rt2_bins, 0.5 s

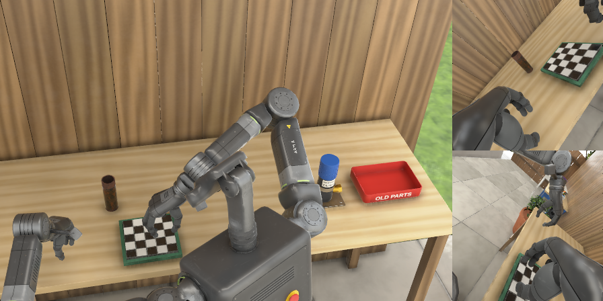R 328 35 154, 1 0 -100, 50 87 0, 36, tips 15 21 124, 24 73 126, 6 73 125, -10 41 66, -21 39 59. L 479 261 113, 0 -1 -100, -64 77 0, 37, tips 15 -20 125, 23 -73 125, 7 -72 125, -10 -40 66, -21 -39 59. Base. Camera -626 689 1420, 56 -51 -65, -66 -75 2

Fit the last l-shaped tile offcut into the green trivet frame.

0 127 128 128 128 128 128 158 128 128 128 128 128 128 128 128 128 128 128 128 128 128 128 128 128 128 128 128 128 158 128 128 128 128 128 128 128 128 128 128 128 128 128 128 128 128 128 128
